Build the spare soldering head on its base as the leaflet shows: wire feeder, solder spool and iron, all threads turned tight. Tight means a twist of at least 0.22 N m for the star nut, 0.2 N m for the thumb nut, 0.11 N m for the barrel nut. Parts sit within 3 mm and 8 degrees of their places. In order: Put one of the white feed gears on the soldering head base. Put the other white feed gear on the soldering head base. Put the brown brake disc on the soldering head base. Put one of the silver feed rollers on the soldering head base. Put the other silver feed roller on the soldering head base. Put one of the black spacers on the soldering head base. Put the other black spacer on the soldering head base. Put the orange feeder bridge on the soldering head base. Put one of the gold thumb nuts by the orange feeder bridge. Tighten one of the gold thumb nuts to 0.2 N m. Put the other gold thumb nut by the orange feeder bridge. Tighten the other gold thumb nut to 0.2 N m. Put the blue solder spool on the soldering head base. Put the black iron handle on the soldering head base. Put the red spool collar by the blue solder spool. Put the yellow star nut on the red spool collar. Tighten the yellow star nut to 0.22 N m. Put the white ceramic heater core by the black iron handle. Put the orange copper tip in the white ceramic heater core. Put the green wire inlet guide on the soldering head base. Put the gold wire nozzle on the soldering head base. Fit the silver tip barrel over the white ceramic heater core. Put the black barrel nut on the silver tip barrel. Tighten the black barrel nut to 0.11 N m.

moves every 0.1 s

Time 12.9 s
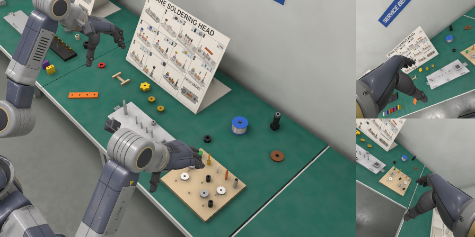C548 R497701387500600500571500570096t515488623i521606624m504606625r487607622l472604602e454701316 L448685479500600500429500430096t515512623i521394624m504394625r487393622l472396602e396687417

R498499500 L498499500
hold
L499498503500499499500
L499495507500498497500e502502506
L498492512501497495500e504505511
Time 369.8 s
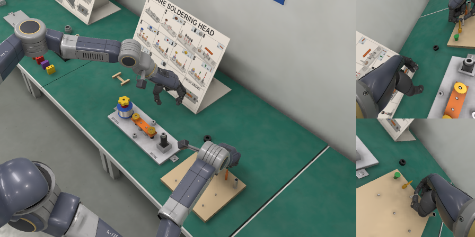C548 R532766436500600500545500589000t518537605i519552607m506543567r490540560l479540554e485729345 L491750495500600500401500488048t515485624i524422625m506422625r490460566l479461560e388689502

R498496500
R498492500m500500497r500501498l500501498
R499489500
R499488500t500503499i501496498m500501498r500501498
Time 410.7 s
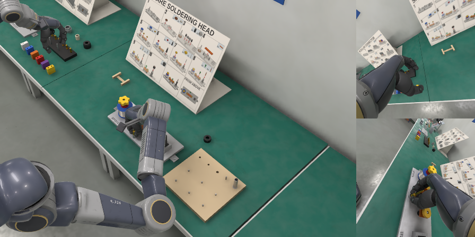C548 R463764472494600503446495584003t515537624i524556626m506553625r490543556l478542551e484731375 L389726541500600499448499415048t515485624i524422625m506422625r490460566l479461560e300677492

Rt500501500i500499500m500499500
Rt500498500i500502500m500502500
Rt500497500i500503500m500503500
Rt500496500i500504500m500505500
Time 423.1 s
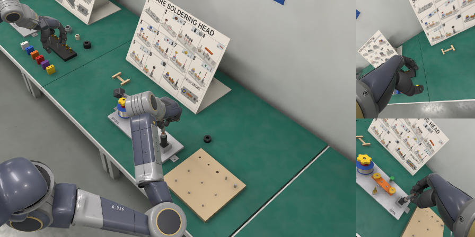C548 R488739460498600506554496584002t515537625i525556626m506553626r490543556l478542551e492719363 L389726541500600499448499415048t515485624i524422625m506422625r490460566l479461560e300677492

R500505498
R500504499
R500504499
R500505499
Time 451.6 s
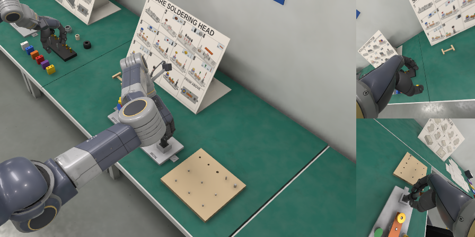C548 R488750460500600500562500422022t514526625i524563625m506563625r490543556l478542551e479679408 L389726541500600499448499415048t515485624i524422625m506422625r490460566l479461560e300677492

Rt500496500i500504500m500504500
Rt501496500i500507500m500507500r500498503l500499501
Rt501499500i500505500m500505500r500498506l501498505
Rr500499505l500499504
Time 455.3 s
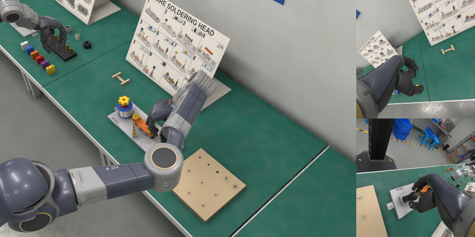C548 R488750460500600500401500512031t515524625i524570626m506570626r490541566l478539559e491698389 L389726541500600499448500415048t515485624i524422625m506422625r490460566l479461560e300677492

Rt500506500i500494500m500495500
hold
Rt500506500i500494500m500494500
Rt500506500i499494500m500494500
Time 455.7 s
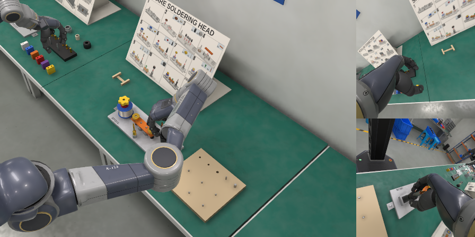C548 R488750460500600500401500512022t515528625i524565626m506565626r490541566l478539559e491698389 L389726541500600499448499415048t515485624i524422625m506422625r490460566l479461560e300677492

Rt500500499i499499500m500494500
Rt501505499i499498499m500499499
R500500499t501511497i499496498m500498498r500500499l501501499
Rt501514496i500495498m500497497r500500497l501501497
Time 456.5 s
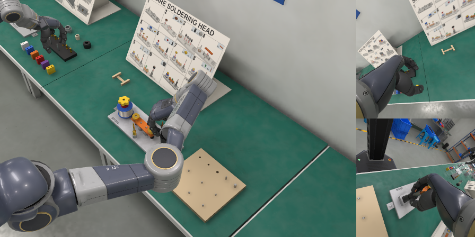C548 R488750460500600500401500517019t514530624i524564625m506564625r490541562l479540556e492699387 L389726541500600499448499415048t515485624i524422625m506422625r490460566l479461560e300677492

R500500498500545500500t502512497i499494499r500500497l500500498e512506450
R500499497501550500500t502513496i499493498m500494498l500500498
R500499498501550500500t502515496i499492498m500493498r500501497l500500498e506495453
R500499499501548500500l500501498
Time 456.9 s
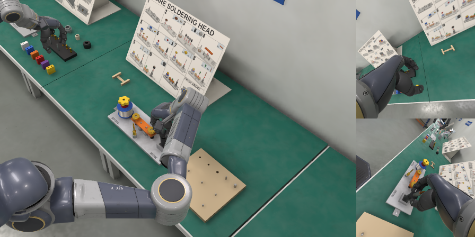C548 R488750460501600499437501578019t514530624i524563625m506564625r490541559l479540553e496699366 L389726540500600499448499415048t515485624i524422625m506422625r490460566l479461560e300677492

R500499499501544500500r500501498l500501498e502472472
R499499499501539500500r500501498
R499499499500534500500
R499499499500532500500e497465502
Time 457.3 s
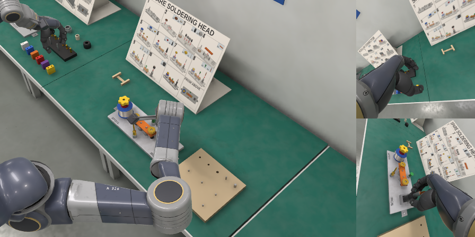C548 R488750460501600499493501600018t514530624i524563625m506563625r490542557l478541551e496686358 L389726541500600499448499415048t515485624i524422625m506422625r490460566l479461560e300677492

R500499499500532500500
R499500499500532501500e498485510
R499500499500532501500
R500499499500536500500
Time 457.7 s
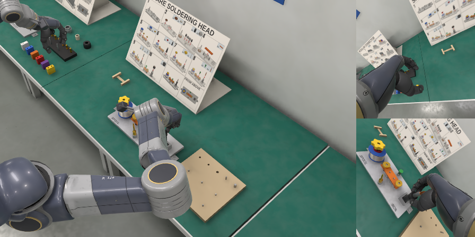C548 R488750460500600499540501592018t514530624i524563625m506563625r490542556l478541551e495677362 L389726541500600499448499415048t515485624i524422625m506422625r490460566l479461560e300677492

R500500499500541499500
R500500500500545500500t503515496r499501499l500501500e496498538
R500499500500548500500
R500499499500551500500e490503548
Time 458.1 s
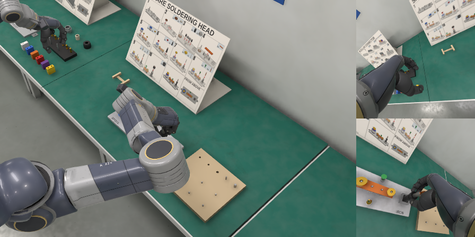C548 R488750460500600500588500547018t514530624i524563625m506563625r490543556l478542551e493676377 L389726541500600499448499415048t515485624i524422625m506422625r490460566l479461560e300677492

R500500499499552500500
R499500499499551500500e485510546
R498500498499551500500
R499500498499552500500e482514538
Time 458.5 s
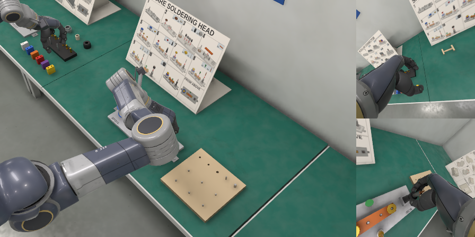C548 R488750460500600501596500471018t515530624i524563625m506563625r489543556l478542551e487680396 L389726541500600499448499415048t515485624i524422625m506422625r490460566l479461560e300677492

R499500497499552501500e478501536
R499500498499543501500e478492530
R499499499500523500500
hold
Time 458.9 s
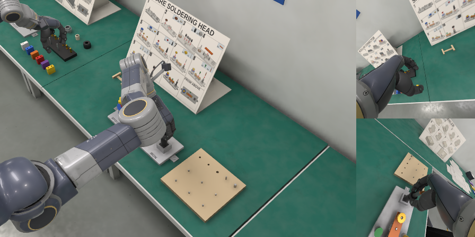C548 R488750460500600500563500422018t515530624i524563625m506563625r489543556l478542551e479679407 L389726541500600499448499415048t515485624i524422625m506422625r490460566l479461560e300677492

hold
hold
hold
hold
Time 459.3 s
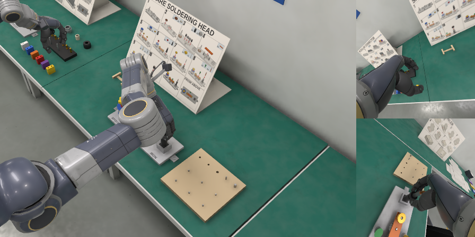C548 R488750460500600500562500422018t515530624i524563625m506563625r489543556l478542551e479679407 L389726541500600499448499415048t515485624i524422625m506422625r490460566l479461560e300677492

Rt502509498i499495499m500496498
Rt500501500i500499500m500499500
Rt500499500i500501500m500501500
Rt500498500i500503500m500503500
Rt500497500i500504500m500504500
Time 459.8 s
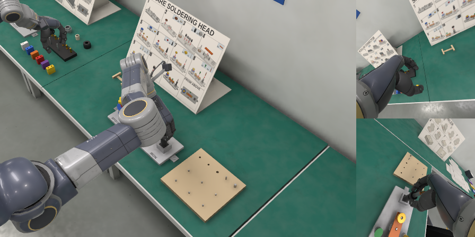C548 R488750460500600500562500422023t515528625i525566626m506565625r489543556l478542551e479679407 L389726541500600499448499415048t515485624i524422625m506422625r490460566l479461560e300677492

Rt500495500i500505500m500506500r500499501l500499501
Rm500504500r500499502l500500503
Rt500498500i499502500r500498506l500499504
Rr500499504l501497504
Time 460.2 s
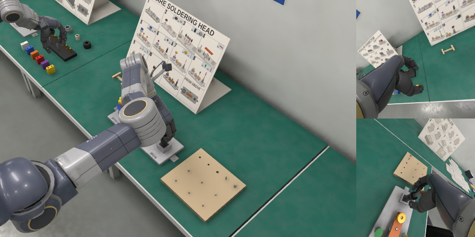C548 R488750460500600500562500422032t515524625i524570626m506570625r490541560l478541554e479679407 L389726541500600499448499415048t515485624i524422625m506422625r490460566l479461560e300677492

Rr501497504l501498505
Rr501498503
Rr500499503
R500500498500491500500r500500502l501500502
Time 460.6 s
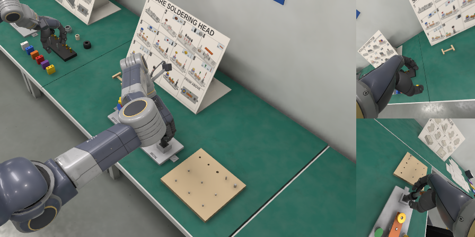C548 R488750460500600500564500423031t515524625i524570626m506570625r490539564l478539558e479679407 L389726541500600499448499415048t515485624i524422625m506422625r490460566l479461560e300677492

R500500499500472500500e506487488
R500499499500457501500r500501501
R500499498500451500500r500501501e513481471
R500499498500449500500r500501501
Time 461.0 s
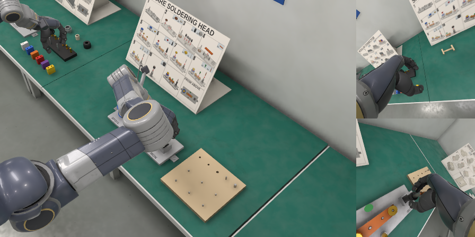C548 R488750460500600499598500479031t515524625i524570626m506570625r490540565l479539560e484672399 L389726541500600499448499415048t515485624i524422625m506422625r490460566l479461560e300677492

R500499498500449500500e514485461
R500499499501450500500r500500501
R499499499501450501500e512493456
R499499499500451501500e513503453
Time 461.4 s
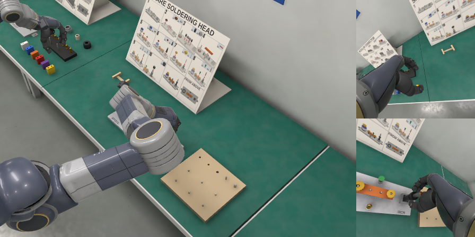C548 R488750460500600499584501554031t515524625i524570626m506570625r490540566l479539560e490667380 L389726541500600499448499415048t515485624i524422625m506422625r490460566l479461560e300677492

R500499498501455500500
R501500498501458501500
R501500499500463501500
R501499500501467500500
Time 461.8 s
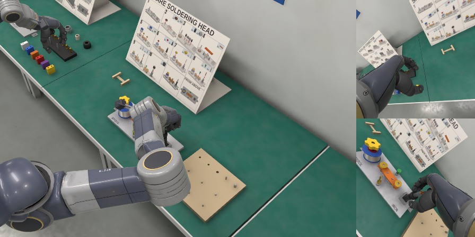C548 R487750460500600498537501593031t515524625i524570626m506570625r490540566l479539560e494671364 L389726541500600499448499415048t515485624i524422625m506422625r490460566l479461560e300677492

R501499500501469500500
R501499500501470501500
R500499500501469500500e507548489
R501500498500468500500
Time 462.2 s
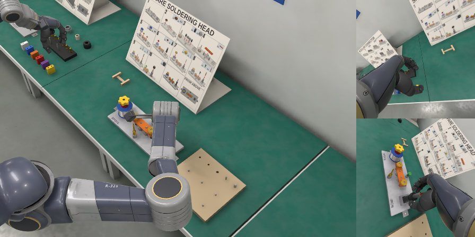C548 R488750460500600500491500600031t515524625i524570626m506570625r490540566l479539560e496685358 L389726541500600499448499415048t515485624i524422625m506422625r490460566l479461560e300677492

R501501498500466500500
R500500499500460500500
R499500499500456499500
R499500499500453499500
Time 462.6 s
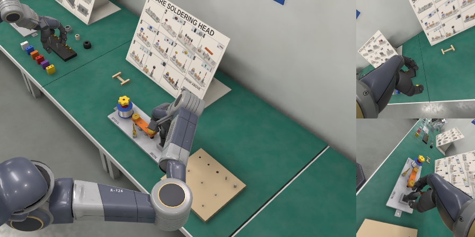C548 R488750460501600500434501575031t515524625i524570626m506570625r490540566l479539560e496699364 L389726541500600499448499415048t515485624i524422625m506422625r490460566l479461560e300677492

R500500499500450500500e494503548
R500499500500449500500
R499498500500454499500
R499499499500473499500
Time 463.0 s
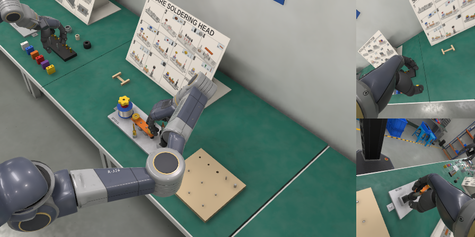C548 R488750460499600501401499515031t515524625i524570626m506570625r490540566l479539560e492700386 L389726541500600499448499415048t515485624i524422625m506422625r490460566l479461560e300677492

R500499498500491499500
hold
hold
hold
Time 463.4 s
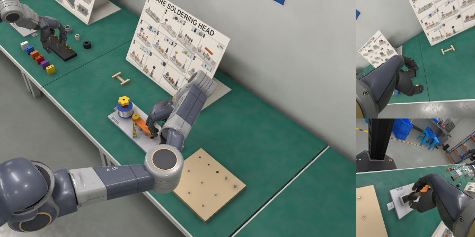C548 R488750460500600501401500512031t515524625i524570626m506570625r490540566l479539560e491699388 L389726540500600499448500415048t515485624i524422625m506422625r490460566l479461560e300677492

Rt500503500i500498500m500499500
Rt500507500i500494500m500495500
hold
Rt500506500i500494500m500495500
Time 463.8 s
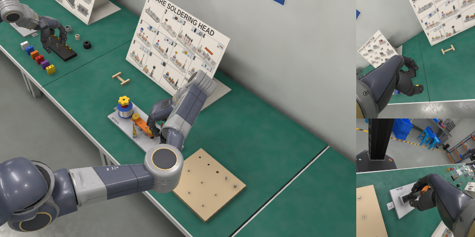C548 R488750460500600501401500512022t515529625i524565626m506566626r490540566l479539560e491699388 L389726541500600499448499415048t515485624i524422625m506422625r490460566l479461560e300677492

Rt500500499i500493500m500494500
Ri500499499
Rt500506498i500497499m500499499
R500500499t501514497i499497498m500499498r500501498l500500498
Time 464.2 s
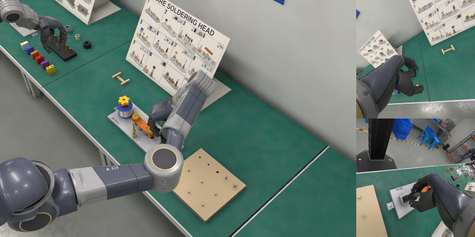C548 R488750460500600501401500512020t515528624i524563626m506563626r490540566l479539560e491699388 L389726541500600499448499415048t515485624i524422625m506422625r490460566l479461560e300677492

Rt502519496i499494499m500497498r500500497l500500497
Rt501513497l501500497
R499499499500503500500i499493498m499494498r500500497l501500497e501497500
R499500499500521500500i499492497r500500497e507501477
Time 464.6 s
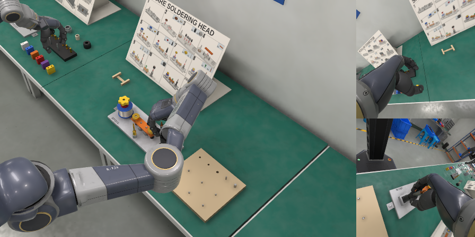C548 R488750461501600500402501519018t514531624i524564626m506564625r491540562l479539556e491698388 L389726541500600499448499415048t515485624i524422625m506422625r490460566l479461560e300677492

R500500498500541500500l500500498
R501500497500550500500t503512497m500494498r500500497l500500498e511504449
R500500498501551500500t504514496i498492498l500500498
R499499499501548500500t504515496m500493497r500500497l500501498e504490459
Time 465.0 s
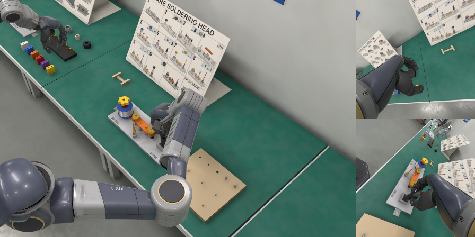C548 R488750460501600499440501580018t514531624i524563625m506564625r491540559l479539554e496700367 L389726540500600499448499415048t515485624i524422625m506422625r490460566l479461560e300677492

R499499500501545500500t503516495r499501498l500501498e502475469
R500499499501541500500
R499499499501536501500r499501499l500501499e499467490
R499499499501533501500
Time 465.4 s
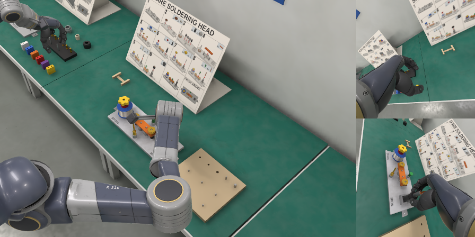C548 R488750460500600499496501600018t514531624i524563626m506564625r490541557l479541552e496687358 L389726541500600499448499415048t515485624i524422625m506422625r490460566l479461560e300677492

R500500499500531500500i499491498r500501499l500501499
R499500499500531500500e497481510
R499500499500531500500
R500500499500533500500i498491497r500502499
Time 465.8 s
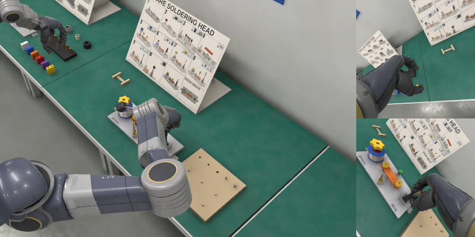C548 R488750460500600499542501591018t514531624i525563626m506564625r490542557l478541551e495677361 L389726541500600499448499415048t515485624i524422625m506422625r490460566l479461560e300677492

R500500499500538500500
R500499500500543500500e497497534
R500499500500547500500
R500499500500550500500e491501547
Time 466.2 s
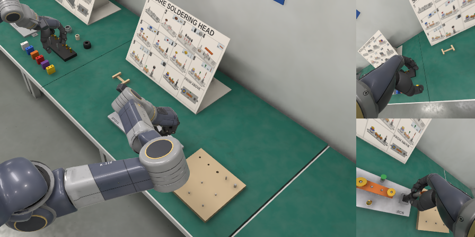C548 R488750460500600500589500545018t514531624i524563626m506564625r490543556l478541551e494676375 L389726541500600499448499415048t515485624i524422625m506422625r490460566l479461560e300677492

R500500499500551500500
R500500499499552500500e485508548
R499500499499552500500
R499500498499551500500t504516496
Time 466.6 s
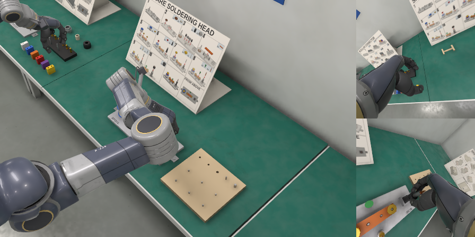C548 R488750460500600500595500468018t514531624i524563626m506564625r490543556l478541551e487679395 L389726541500600499448499415048t515485624i524422625m506422625r490460566l479461560e300677492

R499500497499551501500e481508535
R499500498500549501500e476491534
R499499499500531500500
R500499499500511500500e493498509
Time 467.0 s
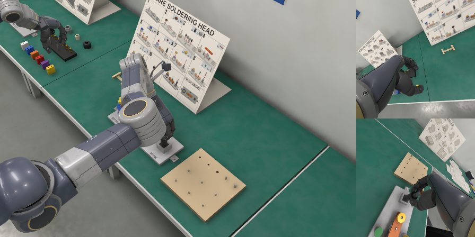C548 R488750460500600500562500422018t515531625i524563626m506563625r490543556l478541551e479679407 L389726541500600499448499415048t515485624i524422625m506422625r490460566l479461560e300677492

hold
hold
hold
hold
Rt503513497i498493498m500495499
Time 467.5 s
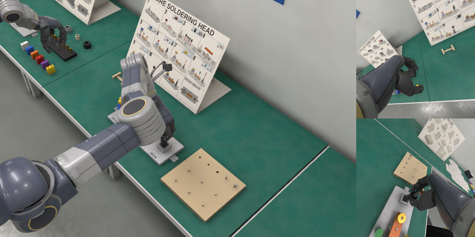C548 R488750460500600500562500422018t515530625i524563626m506563625r490543556l478541551e479679408 L389726541500600499448499415048t515485624i524422625m506422625r490460566l479461560e300677492

Rt501505499i499497499m500498499
Rt500499500i500501500m500501500
Rt500498500i500502500m500502500
Rt500497500i500503500m500503500
Rt500496500i500504500m500504500
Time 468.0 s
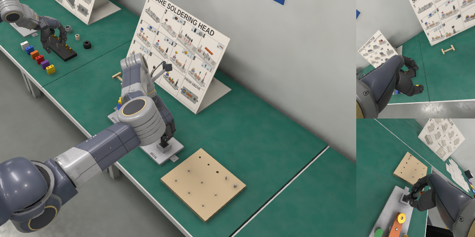C548 R488750460500600500562500422024t514527625i524566626m506566625r490543556l478541551e479679408 L389726541500600499448499415048t515485624i524422625m506422625r490460566l479461560e300677492

Rt501495500i500505500m500505500r500499502l501498502
Rm500503500r500498506l501498505
Rt500498499r500498504l501498505
Rt500500499r500497504l500499503
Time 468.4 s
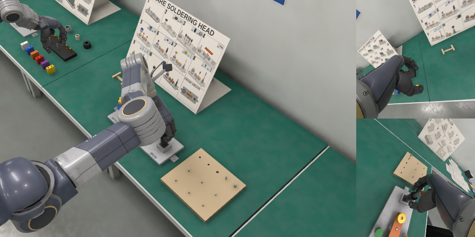C548 R488750460500600500562500422032t515523625i524570626m506570625r490541561l479539556e479679408 L389726541500600499448499415048t515485624i524422625m506422625r490460566l479461560e300677492

Rr500498503l500500502
Rr500499503l500500502
R500499498500497500500r500500502
R500499499500480500500r500500502l500500502
